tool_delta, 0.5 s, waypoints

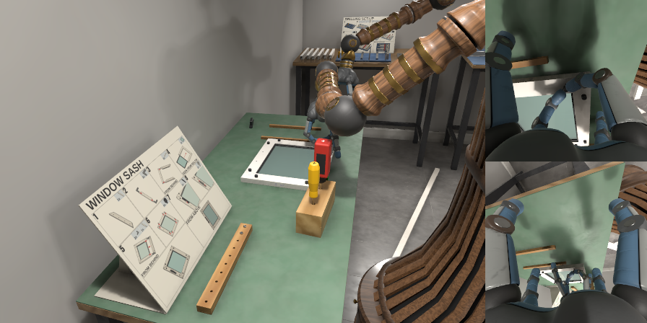R 401 574 1581, -19 94 -29, 21 -25 -95, 195, tips 0 -109 179, 110 0 179, 0 110 179, -110 0 179. L 279 624 1328, -3 100 -1, 95 3 30, 7, tips 0 13 162, 122 0 174, 0 -14 162, -125 0 173. Base. Camera 653, -3 46 89, 100 6 0

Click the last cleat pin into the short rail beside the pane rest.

R500500500i500500500m500500500r500500500 L500500502500500500493t500498498i500500500m500504497r500500500
